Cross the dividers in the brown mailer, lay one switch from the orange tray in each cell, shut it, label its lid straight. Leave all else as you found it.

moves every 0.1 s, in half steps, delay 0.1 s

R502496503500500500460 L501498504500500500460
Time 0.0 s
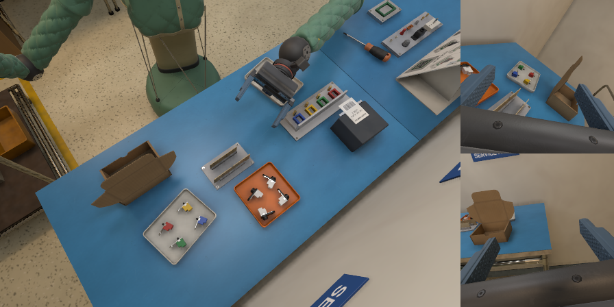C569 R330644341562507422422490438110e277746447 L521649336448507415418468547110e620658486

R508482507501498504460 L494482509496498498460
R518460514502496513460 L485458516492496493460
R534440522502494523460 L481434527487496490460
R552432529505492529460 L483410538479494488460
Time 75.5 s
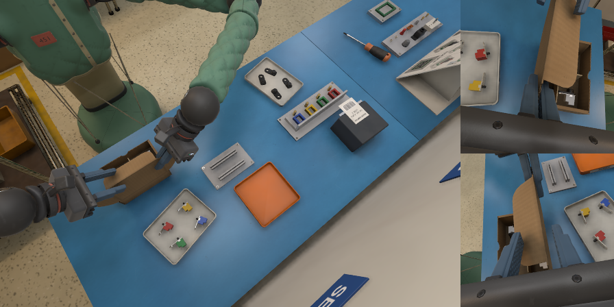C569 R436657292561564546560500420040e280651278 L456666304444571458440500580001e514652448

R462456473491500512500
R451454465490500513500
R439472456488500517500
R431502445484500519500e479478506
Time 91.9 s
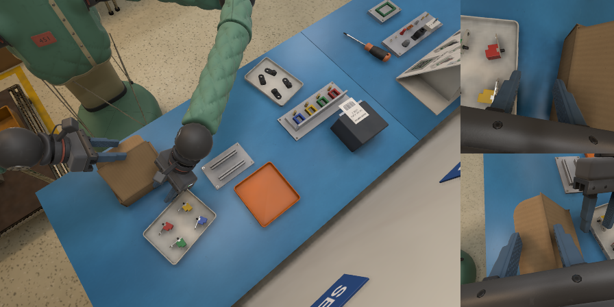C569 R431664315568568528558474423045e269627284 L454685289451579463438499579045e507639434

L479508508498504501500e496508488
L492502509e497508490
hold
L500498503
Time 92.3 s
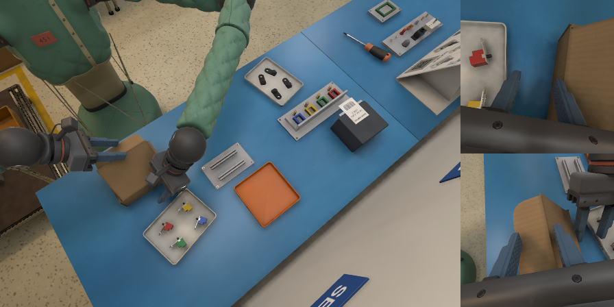C569 R431664315568568528558474423045e269627284 L451686290450579464440499580044e507639434

hold
hold
hold
R503510500
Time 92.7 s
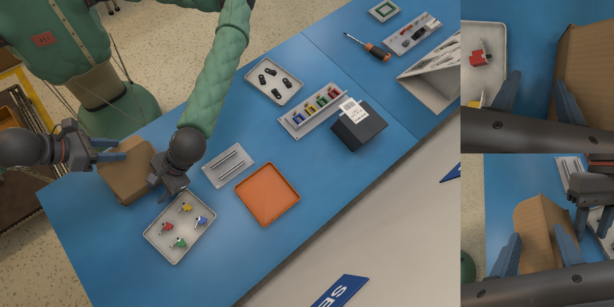C569 R431664315568568528558474423045e269627284 L451687290450579464440499580045e507640434

R504524499e518514494
R501532502e516512495
R499530506
R500524503
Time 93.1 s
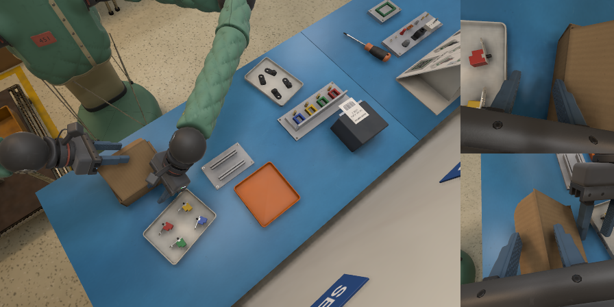C569 R432670315568568528558474423045e269629283 L451687290450579464440499580045e507640434

R502520499
R505518496
R508514494
R505508496
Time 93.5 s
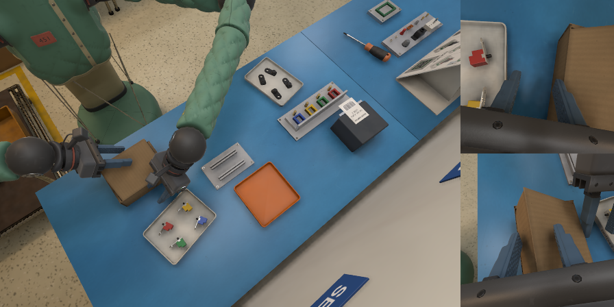C569 R433675314568568528558474423045e270631282 L451686290450579464440499580045e507640434

hold
hold
R501498502
hold
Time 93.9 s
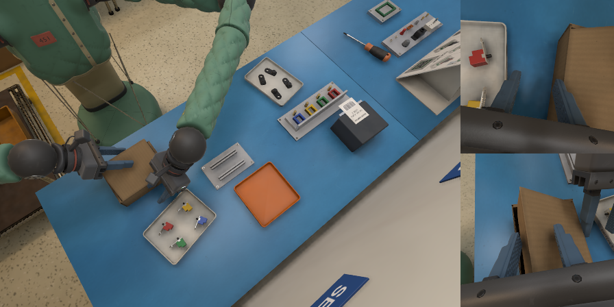C569 R433675313568568528558474423045e270631282 L451686290450579464440499580045e507640434

R501502502
R501506502
R500508503
R499508506
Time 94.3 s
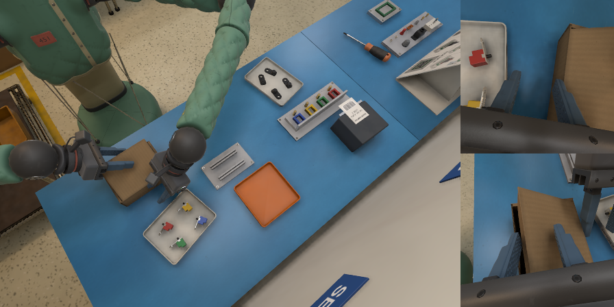C569 R433676313568568528558474423045e270632282 L451686290450579464440499580045e507640434

R496504508
R496500511
R494496512
R492494513
